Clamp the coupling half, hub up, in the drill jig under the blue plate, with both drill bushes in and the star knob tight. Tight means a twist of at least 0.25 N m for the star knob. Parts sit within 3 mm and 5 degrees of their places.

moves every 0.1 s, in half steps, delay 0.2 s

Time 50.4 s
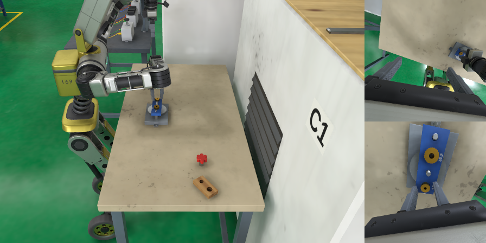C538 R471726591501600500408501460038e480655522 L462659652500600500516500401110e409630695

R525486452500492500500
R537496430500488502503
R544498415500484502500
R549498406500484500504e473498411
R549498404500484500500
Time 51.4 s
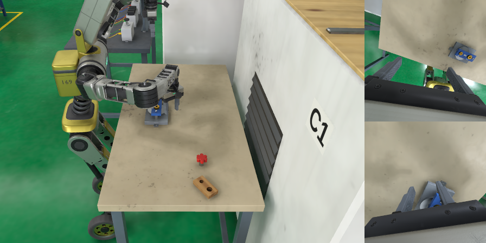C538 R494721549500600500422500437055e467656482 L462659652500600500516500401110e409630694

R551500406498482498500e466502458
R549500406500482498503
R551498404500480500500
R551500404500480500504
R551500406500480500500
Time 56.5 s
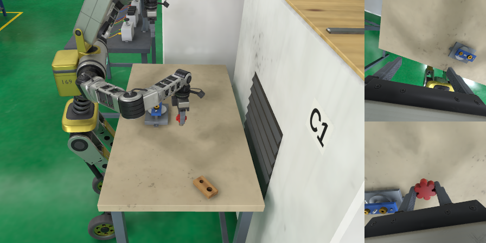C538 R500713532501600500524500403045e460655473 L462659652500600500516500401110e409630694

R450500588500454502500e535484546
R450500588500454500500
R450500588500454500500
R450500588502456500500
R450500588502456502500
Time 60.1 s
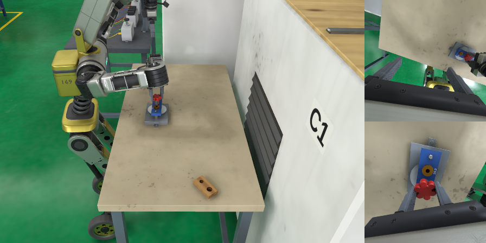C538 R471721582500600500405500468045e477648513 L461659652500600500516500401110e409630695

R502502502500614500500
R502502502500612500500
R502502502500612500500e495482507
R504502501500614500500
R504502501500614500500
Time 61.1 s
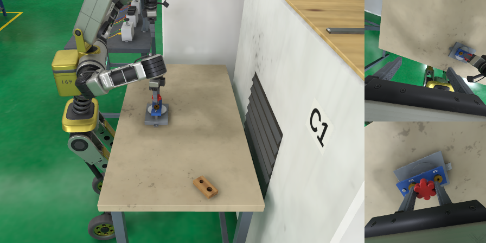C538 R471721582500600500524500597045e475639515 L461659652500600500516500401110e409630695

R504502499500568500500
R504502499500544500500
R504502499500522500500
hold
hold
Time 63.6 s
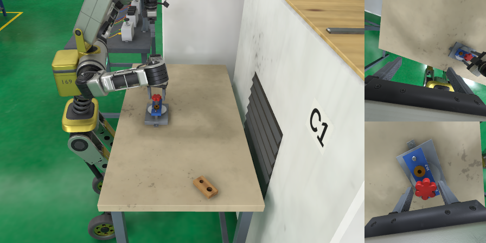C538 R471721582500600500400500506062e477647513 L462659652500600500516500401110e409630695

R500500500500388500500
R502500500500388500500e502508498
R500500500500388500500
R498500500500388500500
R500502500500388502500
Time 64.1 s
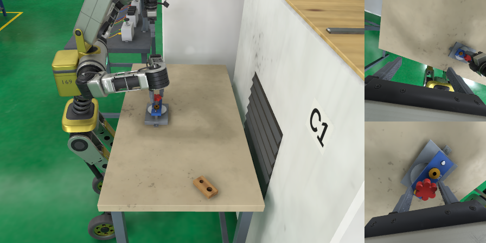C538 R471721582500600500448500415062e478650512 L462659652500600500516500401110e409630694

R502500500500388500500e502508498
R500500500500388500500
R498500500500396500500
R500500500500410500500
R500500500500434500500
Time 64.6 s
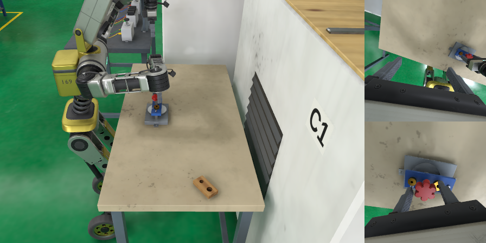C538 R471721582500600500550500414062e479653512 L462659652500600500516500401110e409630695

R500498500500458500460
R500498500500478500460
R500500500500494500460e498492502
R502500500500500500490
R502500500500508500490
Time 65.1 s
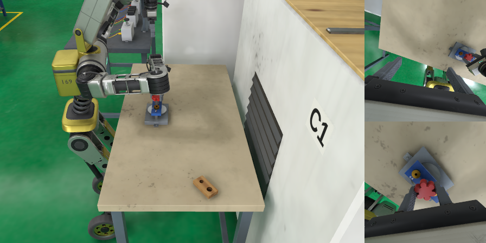C538 R471721582500600500588500453045e479655511 L462659652500600500516500401110e409630695

R502500500500550500490
R502500500500592500500
R502500500500610500500
R500500500500614500500
R500500500500614500500e498486502
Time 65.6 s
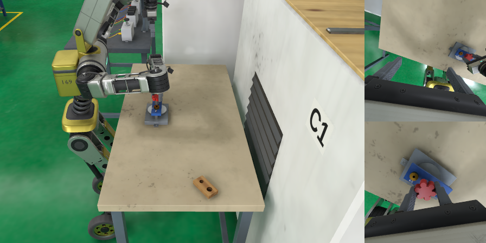C538 R471721582500600500558500419045e479654511 L461659652500600500516500401110e409630694

R500500500500612500500
R500500500500612500500
R500500502500614500500e497484507
R500500502500614500500
R500500502500612500500
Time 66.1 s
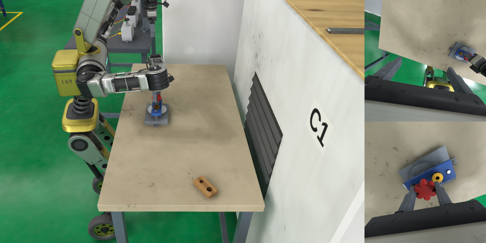C538 R471721582500600500465501406045e478651512 L462659652500600500516500401110e409630695

R500500502500612500500
R501500504500614502500e497486507
R503500504500614502500
R503500504500612502500
R503500504500612502500
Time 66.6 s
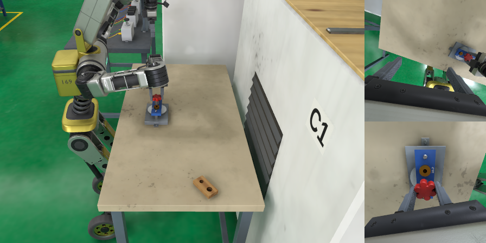C538 R471721582500600500401500487045e477647513 L461659652500600500516500401110e409630695

R503500504500614500500e495480509
R505500503500614500500
R505500503500612500500
R505500503500612500500
R504500501500614500500
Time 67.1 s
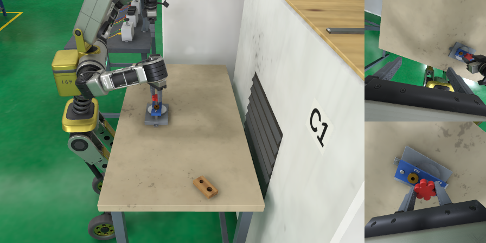C538 R471721582500600500442500581045e476643514 L461659652500600500516500401110e409630695

R504500501500614500500e493478507
R504500501500612500500
R504500501500604500500
R504500499500592500500
R504500499500568500500
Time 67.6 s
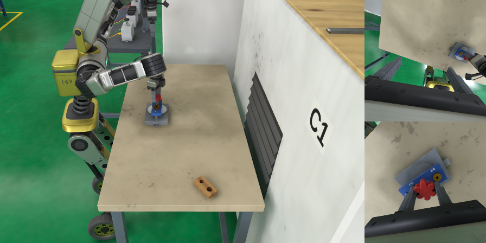C538 R471721582500600500544500590045e475638516 L461659652500600500516500401110e409630695

R504500499500542500500
R504500499500520500500
hold
hold
R504500499500500500517
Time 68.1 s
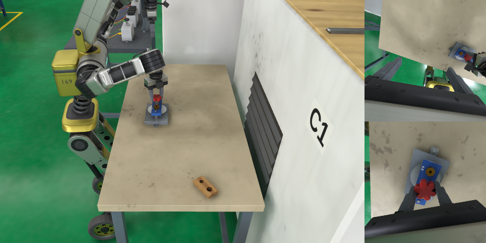C538 R471721582500600500585500553045e474635517 L461659652500600500516500401110e409630695

hold
hold
hold
R500500500500492500500
R500500500500452500500
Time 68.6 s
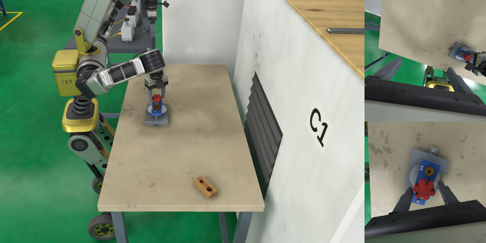C538 R471721582500600500585500553062e474635517 L462659652500600500516500401110e409630695

R500500500500410500500e505514493
R500500500500392500500
R500500500500388500500
R500502500500386500500
R500500500500386500500e505514493
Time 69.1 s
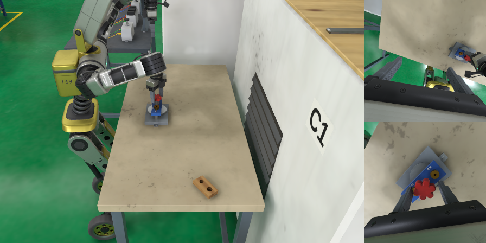C538 R471721582500600500543500590062e475638516 L462659652500600500516500401110e409630695

R500500500500388500500
R500500500500388500500
R500500500502388500500
R500500500502388500500
R500500500500386500500e503512495
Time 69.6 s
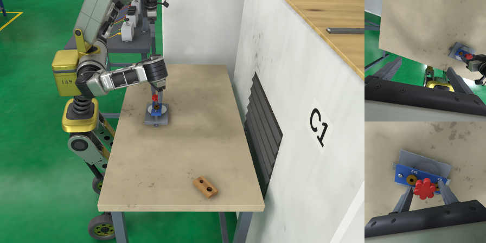C538 R471721582500600500440500580062e476644514 L462659652500600500516500401110e409630695

R500500500500386500500
R500500500500388500500
R500500500500388500500e502508500
R500500500500388500500
R500500500500388500500
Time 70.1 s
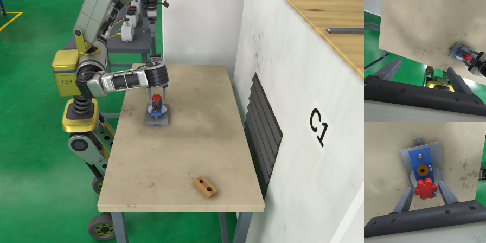C538 R471721582500600500403500474062e478648513 L462659652500600500516500401110e409630695

R500502500500388500500
R500502500500388500500
R500500500500386500500e501506496
R500500500500386500500
R500500500500388500500
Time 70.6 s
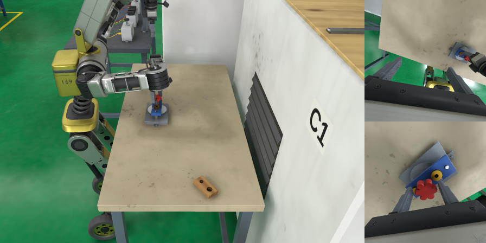C538 R471722582500600500477500403062e478652512 L462659652500600500516500401110e409630695

R500500500500390500500
R500500500500396500500
R500500500500410500500e500502500
R500500500500434500500
R500500500500458500460
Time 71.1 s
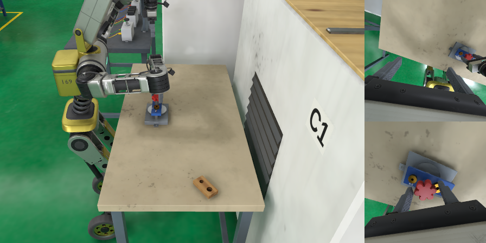C538 R471722582500600500572500431062e479654511 L462659652500600500516500401110e409630695

R500500500500480500460
R500500500500494500460
R502500500500500500490
R502500500500508500490
R502500500500548500490
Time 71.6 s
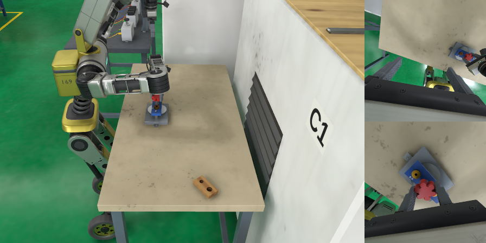C538 R471722582500600500588500453045e479655511 L461659652500600500516500401110e409630695

R502500500500592500500
R502500500500610500500e498488502
R500500500500614500500
R500500500500614500500
R500500500500612500500
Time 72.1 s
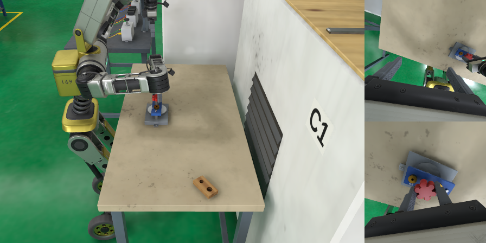C538 R471722582500600501549501413045e479654511 L461659652500600500516500401110e409630695

R500500500500612500500e497484505
R500500502500612500500
R500500502500612500500
R500500502500614502500
R500500502500614502500e497486507
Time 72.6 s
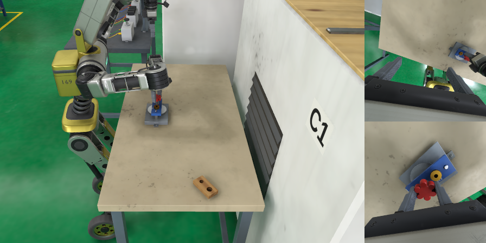C538 R471722582500600500446501416045e478651512 L461659652500600500516500401110e409630694

R501500504500612502500
R503500504500612502500
R503500504500614500500
R503500504500614500500e497484507
R503500504500614500500
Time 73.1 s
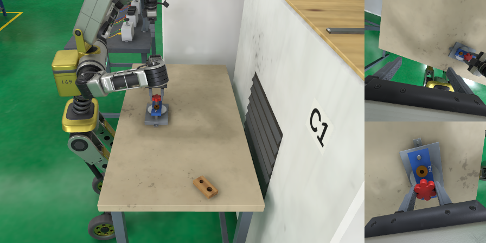C538 R471722582500600500400500508045e477647513 L461659652500600500516500401110e409630694

R505500503500612500500
R505500503500612500500e495482507
R505500503500614500500
R504500501500614500500
R504500501500614500500
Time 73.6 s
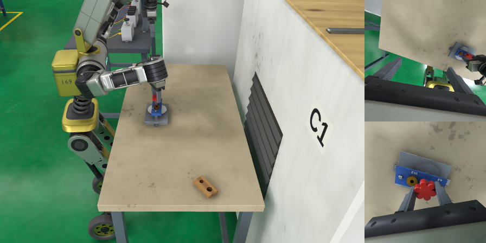C538 R471722582500600500460500592045e476643514 L461659652500600500516500401110e409630695

R504500501500612500500e491476509
R504500501500602500500
R504500499500590500500
R504500499500568500500
R504500499500544500500
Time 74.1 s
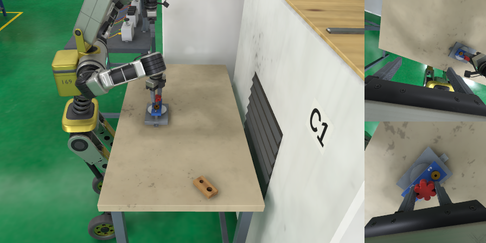C538 R471722582500600501567500575045e474637517 L461659652500600500516500401110e409630695

R504500499500522500500
hold
hold
R504500499500500500517
hold
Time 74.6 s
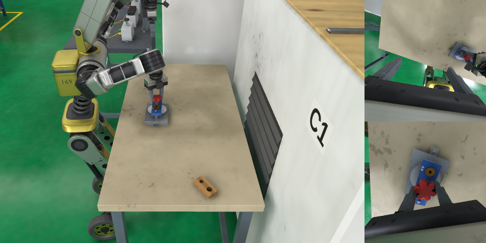C538 R471722582500600501585500553045e474636517 L461659652500600500516500401110e409630695

hold
hold
R500500500500490500500
R500500500500450500500
R500500500500410500500
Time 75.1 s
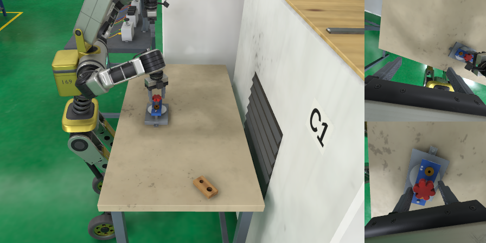C538 R471722582500600501585500553062e474636517 L462659652500600500516500401110e409630695

R500500500500392500500
R500500500500388500500
R500500500500386500500e505514495
R500500500500386500500
R500500500500388500500
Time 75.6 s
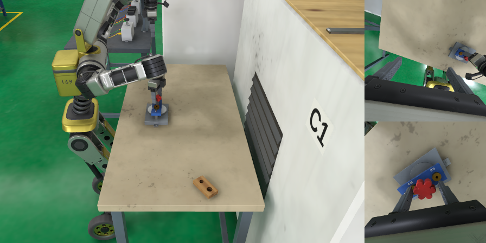C538 R471722582499600500511500599062e476641515 L462659652500600500516500401110e409630695

R500500500502388500500
R500500500502388500500
R498500500500388500500e504512497
R500500500500388500500
R500500500500386500500
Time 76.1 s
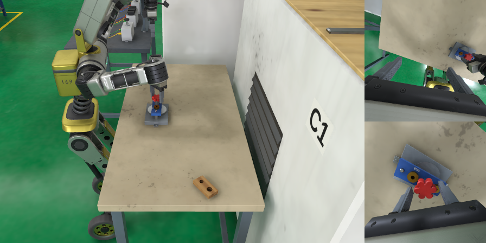C538 R471722582500600500424499565062e477646513 L462659652500600500516500401110e409630695

R500500500500386500500
R500500500502388500500e501508496
R502500500502388500500
R502500500500388500500
R500500500500388500500
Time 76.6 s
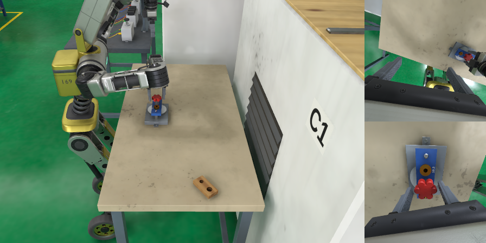C538 R471722582500600500411500454062e478650512 L462659652500600500516500401110e409630695

R498500500500388500500
R500500500500388500500e500504502
R500502500500386500500
R500500500500386500500
R500500500500390500500
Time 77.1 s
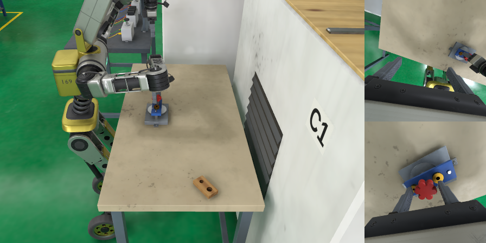C538 R471722582500600500488500401062e478652512 L462659652500600500516500401110e409630695

R500500500500398500500
R500500500500410500500e500502500
R500500500500434500500
R500500500500458500460
R500500500500478500460
